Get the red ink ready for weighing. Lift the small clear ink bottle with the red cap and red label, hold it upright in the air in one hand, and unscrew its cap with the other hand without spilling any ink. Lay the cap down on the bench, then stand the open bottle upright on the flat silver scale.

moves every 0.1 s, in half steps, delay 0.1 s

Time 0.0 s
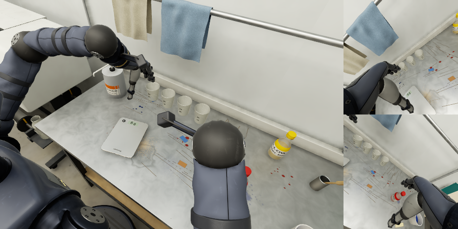C547 R532602311500600500553500585096t515488623i521606624m504606625r487607622l472604602e517594221 L481599374500600500447500415096t515512623i521394624m504394625r487393622l472396602e396572385

hold
R508502506501498503500
R522508518504492509500
R547518535509486518500
R572532548511480526500
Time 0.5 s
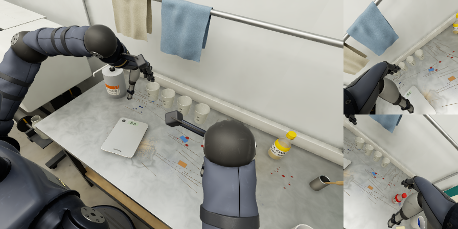C547 R535603314495600502549501587096t515488623i521606624m504606625r487607622l472604602e519595222 L480598374500600500447500415096t515512623i521394624m504394625r487393622l472396602e396572385

R589548550518480531500
R597558543522484532500
R595566529525490531500
R593574516527498532500
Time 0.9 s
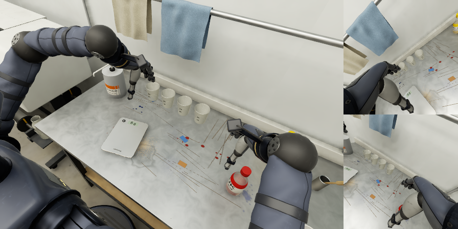C547 R554614324471595513537499593096t515488623i521606624m504606625r487607622l472604602e525598230 L481599375500600500447500415096t515512623i521394624m504394625r487393622l472396602e396572385

R589582505529504531500
R586588495530510529500
R578594484532520530500
R570598473532528530500
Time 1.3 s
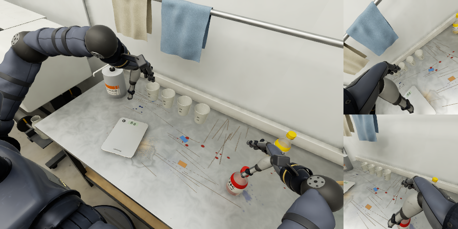C547 R573632325451580534543488590096t515488623i521606624m504606625r487607622l472604602e530607234 L481599374500600500447500415096t515512623i521394624m504394625r487393622l472396602e396572385

R557598464532534530500
R543598459534542531500
R527594460535546529500
R513586462531548527500e434662453
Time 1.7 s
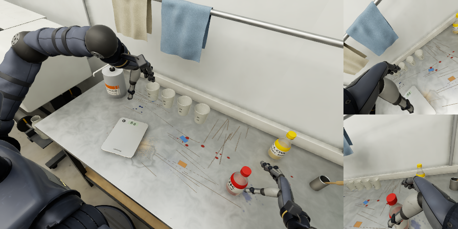C547 R584653318449555566570481569096t515488623i521606624m504606625r487607622l472604602e528626228 L481599374500600500447500415096t515512623i521394624m504394625r487393622l472396602e396572385

R501578462528552528500e415652459
R487572464530556529500
R474562467531556527500
R465554471529556526500
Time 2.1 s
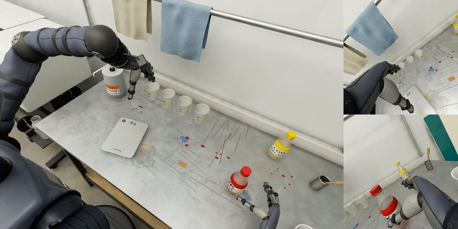C547 R585669311473527593594487531096t515488623i521606624m504606625r487607622l472604602e510658218 L481599374500600500447500415096t515512623i521394624m504394625r487393622l472396602e396572385

R468542479524548523500
R475528487516534517500
R485516494509518509500 L499500502
R494508499
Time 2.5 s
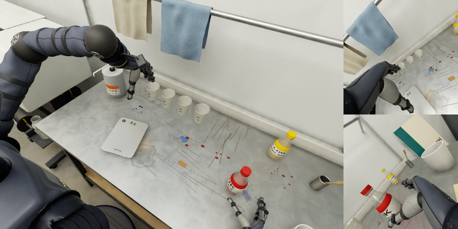C547 R580676307502510599600499498096t515488623i521606624m504606625r487607622l472604602e492669212 L481599374500600500447500415096t515512623i521394624m504394625r487393622l472396602e396572385

R498502499502502501500
R500500500
hold
R498500513t500505501i500495501m500495500r500495500l500497502
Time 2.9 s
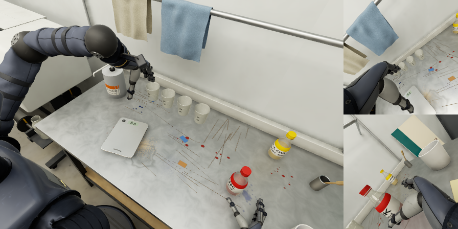C547 R579677307504509600600500496096t515488623i521606624m504606625r487607622l472604602e491670211 L481599374500600500447500415096t515512623i521394624m504394625r487393622l472396602e396572385

R496502534 L500500500
R497504555i500494501m500495500r500495500l500497502
R497506568t500506500i500494500m500495500r500495500l500496502
R497504572t500506500m500495500r500495500
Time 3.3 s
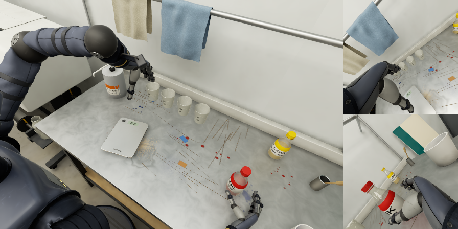C547 R579677316503508600600500497092t515493624i521599625m504601625r488601622l472601604e494670214 L481599374500600500447500415096t515512623i521394624m504394625r487393622l472396602e396572385

R499502572t500506500i500496500m500495500r500495500l500497502
R501504564t500506500i500495500m500495500r500495500
R501504550t500506500i500495500m500495500r500495500l500498501
R501502532t500506500i500495500m500495500r500495500l501495502
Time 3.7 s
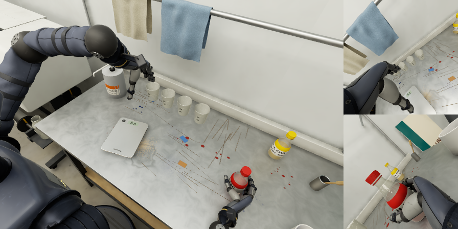C547 R579678330503508600600500497080t515500624i521594625m504596625r488596622l472597606e504669221 L481599374500600500447500415096t515512623i521394624m504394625r487393622l472396602e396572385

R500500513t500506500i500495500m500495500r500495500l500495502
Rt500506500i500495500m500495500r500495500
Rt500505500i500495500m500495500r500495500l500496501
Rt500505500i500495500m500495500r500495500l500493501
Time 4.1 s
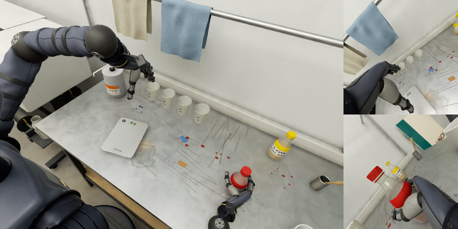C547 R579679334503509600600500497064t515508624i521586625m504588625r488588622l472591608e507668223 L481599374500600500447500415096t515512623i521394624m504394625r487393622l472396602e396572385

Rt500505500i500495500m500495500r500495500
Rt500499500i500495500m500495500r500495500l500494500
Rt500498500i500495500m500495500r500495500l500495500
Ri500495500m500495500r500495500l500495500
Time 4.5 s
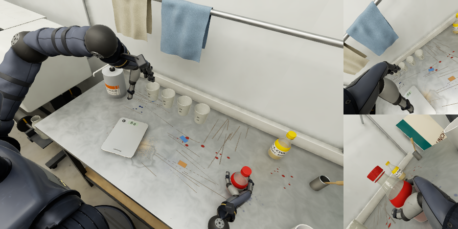C547 R579679334503509600600500497056t515510624i521580625m504582625r488582622l472583609e507668223 L481599374500600500447500415096t515512623i521394624m504394625r487393622l472396602e396572385

Ri500495500m500495500r500495500l500495500
Ri500495500m500495500r500495500l500495500
Ri500495500m500495500r500495500l500501500
Ri500495500m500495500r500495500
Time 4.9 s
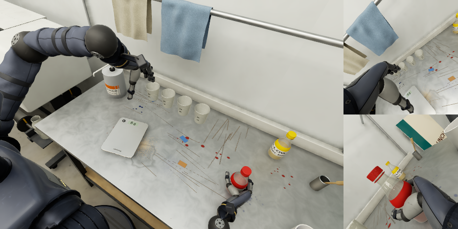C547 R579679334503509600600500497051t515509624i521574625m504576625r488576622l472578609e507668223 L481599374500600500447500415096t515512623i521394624m504394625r487393622l472396602e396572385

Ri500495500m500495500r500495500
Ri500495500m500495500r500495500
Ri500501500m500495500r500495500
Ri500501500m500495500r500495500 Li501500500r500508501l500501501
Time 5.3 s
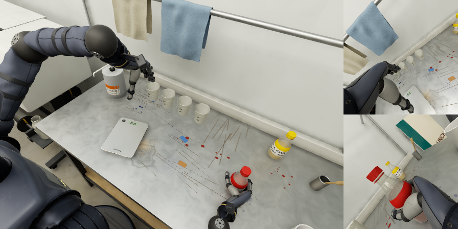C547 R579679334503509600600500497046t515508624i521569626m504570625r488570622l472581609e507668223 L481599374500600500447500415096t515512623i521394624m504394625r487393622l472396602e396572385

Rm500495500r500495500 Li502500500m501500500r500538496l502520507
Rm500495500r500495500 Lm502500500r502563471l505552498
Rm500495500r500499500 Li502500500r502555450l507563471
Rm500495500 Lr502528451l505542452
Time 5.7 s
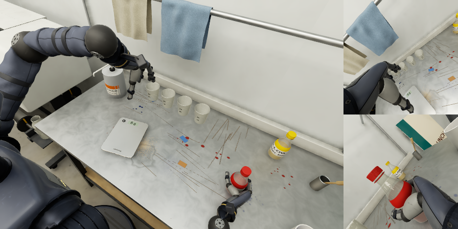C547 R579679334503509600600500497044t515508624i521571626m504564625r488565622l472581609e507668223 L481599374500600500447500415096t515512623i523395624m505394625r488446607l475433607e396572385

Rm500495500 Lr501505472
Rm500495500 Ll500500482
Rm500495500 Lr501499497
R500494500t500504500i500499500m500499500e497500501 L500496500r500500498l501500498
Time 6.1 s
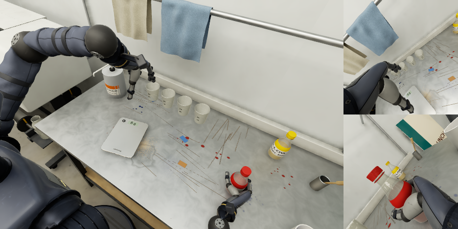C547 R579679334503509600600500497041t515508624i521571626m504558626r488566622l472581609e507668223 L481599374500600500447500415096t515512623i524395624m506394625r490460568l478461561e396572385

R500484500t501522498i500490498m500496498r500497499l500499500e497488501 L498484499r500500499e500484500
R498468499t503541491i500481494m500492495r500495498l500498500e500470500 L498468499e500468500
R498454499t505550483i499475491m500487493r500493498l500497500e504454497 L498456499e500458500
R498444499t505545484m501487493l500496500e509444496 L498448499e501454498
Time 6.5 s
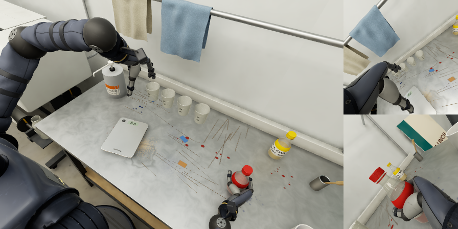C547 R579674334503508600600500497028t515517623i521566624m504556624r488564621l472580609e506665223 L481594374500600500447500415096t515512623i524395624m506394625r490460566l479461560e396569385

R500446500t504541486i499480494r501494498l500496500e507446495 L497450501e501456498
R500454500i500482495r501494498l500496500e504452497 L497456501e500458500
R499458502m500490495l500496500e503456499 L500460500e500460500
R497460501e503458499 L500460500e500460500
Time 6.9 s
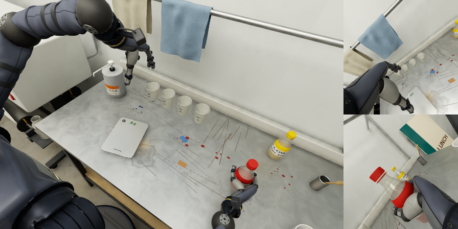C547 R579663334503508600600500497025t516519622i520564623m505554623r488562620l472577609e507654222 L481583374500600500447500415096t515512623i524395624m506394625r490460566l479461560e396559385

R498460499m500490496r500496499l500496500e500460500 L498462499e500462500
R498466499e496466503 L498466499e498462504
R500478500e493478505 L497480501e497470505
Le498488504
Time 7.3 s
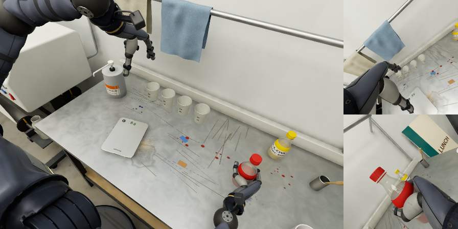C547 R579655334503508600600500497025t516519622i520564623m505554623r488561620l472575609e507646223 L481575374500600500447500415096t515512623i524395624m506394625r490460566l479461560e396550385

hold
hold
Rt502541486l501496500
hold
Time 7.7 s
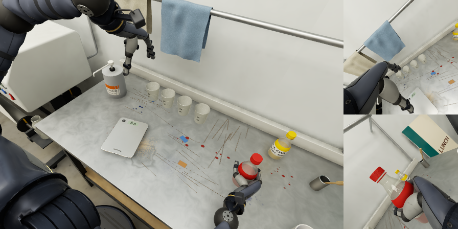C547 R579655334503508600600500497025t516519622i520564623m505554623r488561620l472575609e506645223 L481575375500600500447500415096t515512623i524395624m506394625r490460566l479461560e396549385

R492496503498496499500 L496500500500502500500t500493501i500510501m500507500
R477498511498492499500 L494506504500508500500t500488501i500515501m500512500
R458498521500486500500 L492512507500516500500t500488501i500514500m500512500
R439498532502480501500 L488518510500524500500t500488500i500504500m500512500
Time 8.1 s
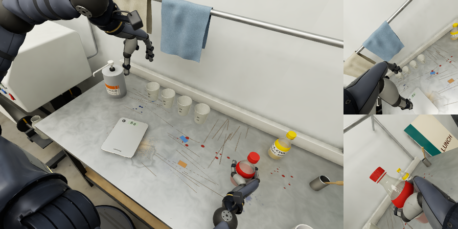C547 R575655335499509600600500501025t516519622i520564623m505554623r488561620l473575609e506645223 L480576375500600500443500418084t515503624i524407626m506403625r490460566l479461560e395549386

R424498540500476500500 L486522511500530500500t500494500i500504500m500505500
R413498543500472500500 L484528514500536500500t500495500m500505500
R409498546500468500500 L480532517498540499500t500492500i500506500m500503500r500500499l500500499
R408498547502468501500 L480534517498542499500t500498500i500501500r500500499
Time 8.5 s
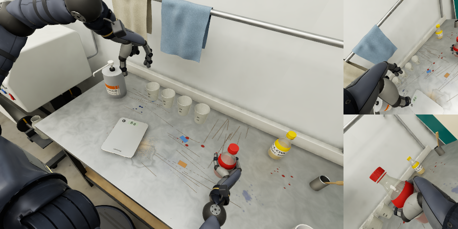C547 R560655343483508598598500518025t516519622i520564623m505554623r488561620l473575609e505647223 L478581377499600500427500432070t515495624i524412625m506410625r490460566l479461560e389555394

R408498547502470501500 L480536517500544500500r499500500
R409498546500470500500 L480536517500544500500r500500501
R409498546500468500500e514504521 L481534515498544499500t500502500e462546530
R411498547500468500500e518504527 L481534515500544500500e464544526
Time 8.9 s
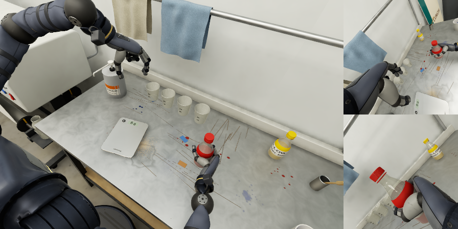C547 R536655355457506590590500543025t516519622i520564623m505554623r488561620l473575609e505649226 L473590381500600500407500463065t515493624i524413625m506413625r490460566l479461559e381566403

R410498548501470498500t502541487i500483496m500491496r501496499e519504532 L481536515500544500500e470548523
R408498547501470498500e522504536 L482536518500544500500
R408500547502468501500e524504541 L482536518500544500500
R410500548500468500500 L480534517500544500500
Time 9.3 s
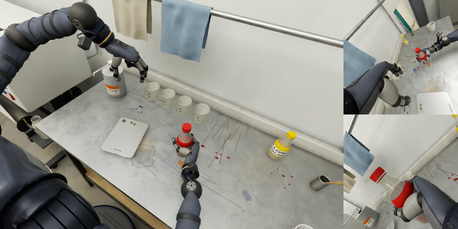C547 R515655365437505577578499563026t516519622i520565623m505554623r488561620l473575609e509651234 L469598385500600501400500497066t515494624i524413625m506413625r490460566l479461559e374576408

R410498548500470500500 L481534515498544499500
R410498548500470500500 L481536515500544500500
R408500547500470500500 L480536517500544500500
R410500548501470498500 L480536517500544500500
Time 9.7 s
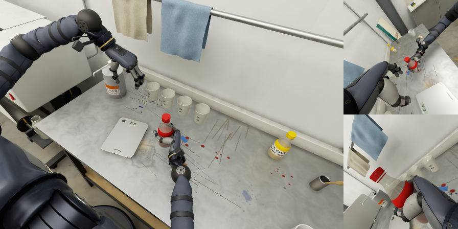C547 R494655375420504560560499580026t516519622i520565623m504554623r488561620l473575609e513653246 L465606388500600500405500531066t515494624i524413625m506413625r490460566l479461559e371587411

R409498550501470498500 L481536515500544500500
R407498549500470500500e504512581 L483536516499544502500
R407500549500470500500e497512584 L483534516499544502500
R408500552500470500500e490512589 L482532513500542500500
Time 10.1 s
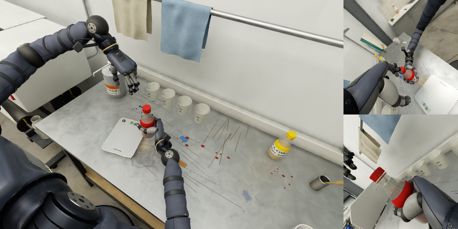C547 R473655385408503540540498592026t516519622i520565623m504554623r488561620l473575609e514657262 L461614392500600500420500561066t515494624i524413625m506413625r490460566l479461559e371595411

R412498549500472500500e486510589 L485528512500538500500
R419498544501474498500e481506580 L486524511500530500500
R435498534501478498500e481502567 L489518508502524501500
R454498524501486498500e485500546 L494512504502516501500
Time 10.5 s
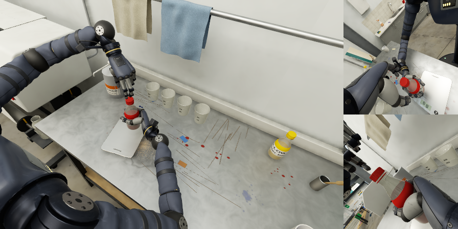C547 R455655394402503522522497598026t516519622i520565623m504554623r488561620l473575609e510660281 L458620395500600499437501578066t515494624i524413625m506413625r490460566l479461559e373600411

R473498513500492500500e493500528 L497508501500510500500
Rt501540487m500492496r500496499e499498511
hold
hold
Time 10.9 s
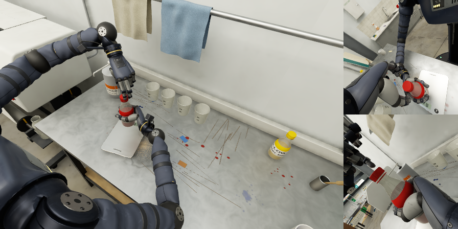C547 R449654397401502514514497599026t516519622i520565623m504554623r488561620l473575609e508660289 L457622396500600500445500583066t515494624i524413625m506413625r490460566l479461559e374601411

R498500499501500498500
hold
R500498500
L498504499t500492500i500507500m500508500
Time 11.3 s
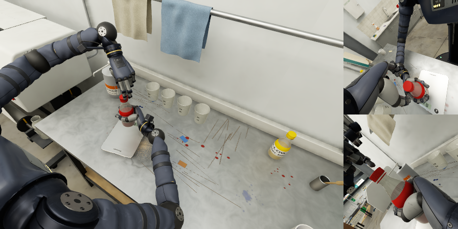C547 R448655397401503514514497599026t515519622i520565623m504554623r488561620l472575609e507660288 L457621396500600500444500583066t515494624i524413625m506413625r490460566l479461559e374601411

L496514500t500495500i500502500m500502500
L496524500t501480499i499509500m500509499r500500498l500500499
L497528501t500496500i500505500m501505500r500500499l500500501
L498528499t500497500r499500500l500500501
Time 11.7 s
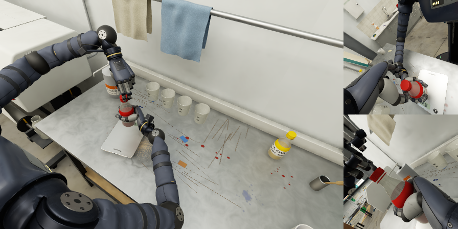C547 R449654397401503514514497599026t515519622i520565623m504554623r488561620l472575609e508660288 L457624396500600500444500583054t515486624i524417626m506418625r490460566l479461559e373603411

L498522499t500495499i500504499m500504499r500500501l501500500
L498516499t501477495i499511498m499510497r500499498l501499498
Lt500496500i500503500m500503500r501500500l501500500
Rm501493497r500495499 Lt499508501i500498501m500498501r500500501l500500501
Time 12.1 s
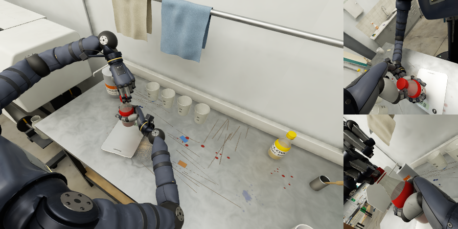C547 R449654397401503514514496599026t515519622i520565623m504554623r488561620l472575609e508660288 L456630396500600500444500583029t516471623i523428624m506428623r490459565l479461558e372606411

Lt499514502i501495501m501495502
Lt500509501m500497501
L501500498t500496500i500505500m500504500
L504500497i500505500
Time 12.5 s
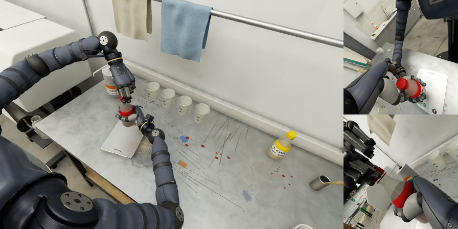C547 R449654397401503514514497599026t515519622i520565623m505554623r487561621l472575609e507660288 L456630396500600500444500583046t515484625i524424625m506423626r490460566l479461560e372606411

L505500496i500505500m500505500
Lt500495500i500505500m500505500
Lt500496500i500505500m500505500
Lt500501500i500505500m500505500
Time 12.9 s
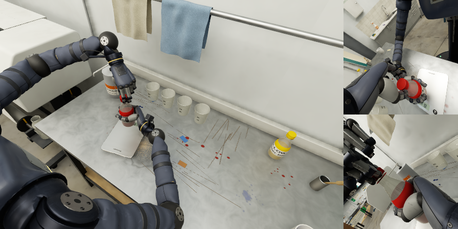C547 R449654397401503514514496599026t515519622i520565623m505554623r487561621l472575609e508660288 L457630395500600500444500583031t515477624i524431625m506430625r490460566l479461560e372606411

Li500506500m500505500
Lt501484496i499507498m500507497r500500499l500500499
Lt504464488i498514495m499513494r500500497l500500497
L500500500500492500500t506451476i497521491m499520490l501500497e490494502
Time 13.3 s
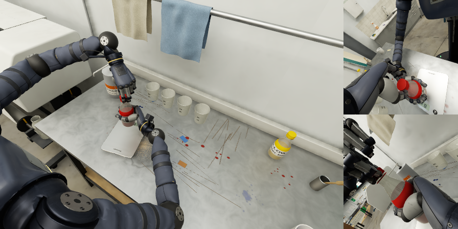C547 R449654398401503514514497599026t515519622i520565623m505554623r487561621l472575609e508660289 L457630395500600500444500583027t515476624i524434625m506434625r490460566l479461559e372606411

L500498500500476500500i497522491r500500497e476492503
Rm500493498r501494498l500497500 L500498500500458500500t505458480i496521492r500500497l501499497
L500498500500444500500t507455477i495523491m499524488
L500498500500434500500r500500497
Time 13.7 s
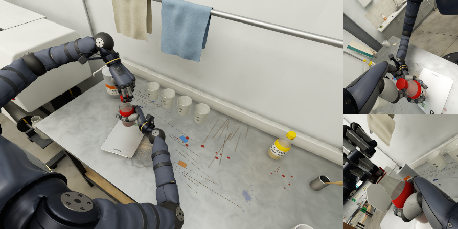C547 R449654397401503514514497599026t515519622i520565623m505555623r488561621l472575609e508660288 L457630395500600500431500572024t512473624i525435625m506432625r490460562l479461556e368605411

L500498500501432498500t513455477r500500497l500500498
L500498500501432498500t517455477i497520492m495525488l500500498
L499498502500432500500t521455477m494526488r500499497l500500498e470474501
L500498504502438501500t525456477m496526487l500499498
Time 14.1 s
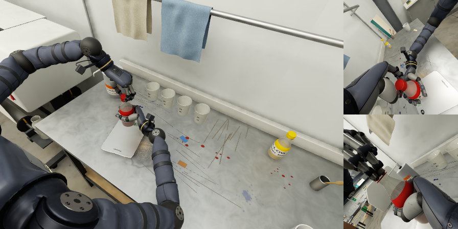C547 R449654398401502513513497599026t516519622i520565623m505555624r488560620l472574609e508660289 L457630395500600499403500524020t499471622i524440624m506432625r490460559l479460553e359603412

L500496504502448501500t528456477
L500496504502460501500t529457477i495517492m507523489r500499499
hold
Ri501483496l501496500 L500498504502492501500t530458477i494519491r499499499l500499499
